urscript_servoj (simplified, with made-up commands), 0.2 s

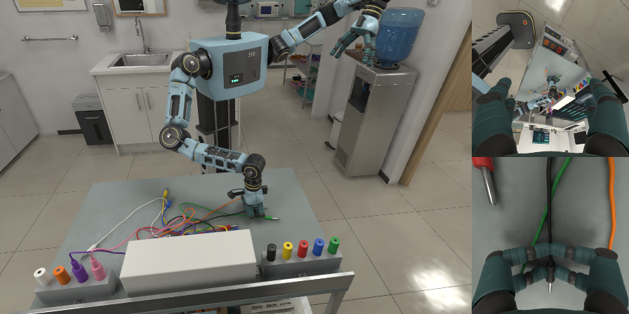R joints 28 34 -43 87 43 -88 -126, 468 -225 -9, 0 0 -100, -93 37 0, 0, tips 19 -4 106, 19 5 107, -19 11 107, -19 -11 106. L joints 147 52 -124 87 -37 93 31, 453 228 485, -1 -41 -91, 100 -3 0, 112, tips 19 66 131, 19 -66 131, -19 -66 131, -19 66 131. Torso joints 806. Base. Camera 991 -684 734, -66 49 -57, 60 80 -1
right: servoj([0.4859, 0.5924, -0.7530, 1.5190, 0.7473, -1.5345, -2.1971])
right: rq_move(255)
right: set_thumb([0.019, -0.004, 0.106])
right: set_index([0.019, 0.005, 0.107])
right: set_middle([-0.019, 0.011, 0.107])
right: set_ring([-0.019, -0.011, 0.106])
left: servoj([2.5596, 0.8991, -2.1652, 1.5115, -0.6513, 1.6312, 0.5387])
left: rq_move(0)
left: set_thumb([0.019, 0.066, 0.131])
left: set_index([0.019, -0.066, 0.131])
left: set_middle([-0.019, -0.066, 0.131])
left: set_ring([-0.019, 0.066, 0.131])
set_torso([0.806])
set_base([0.000, 0.000, 0.0000])

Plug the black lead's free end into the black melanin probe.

right: servoj([0.4606, 0.6854, -0.7051, 1.6292, 0.8029, -1.5818, -2.1974])
right: set_thumb([0.019, 0.010, 0.093])
right: set_index([0.019, -0.016, 0.083])
right: set_middle([-0.019, -0.011, 0.083])
right: set_ring([-0.019, 0.011, 0.084])
left: servoj([2.5613, 0.9007, -2.1651, 1.5142, -0.6517, 1.6311, 0.5399])
set_base([0.000, 0.000, -0.0001])
